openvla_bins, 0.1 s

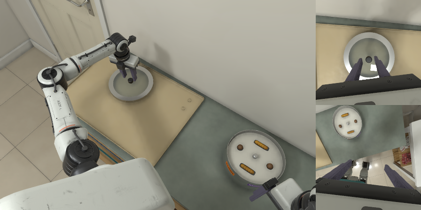R 280 287 581, 3 53 85, 46 75 -48, 128. L -141 -143 1207, 7 43 90, 92 32 -23, 46. Base. Camera 1808, -3 -53 -85

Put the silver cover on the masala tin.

128 128 128 128 128 128 255 128 128 129 128 128 128 92 128 128 128
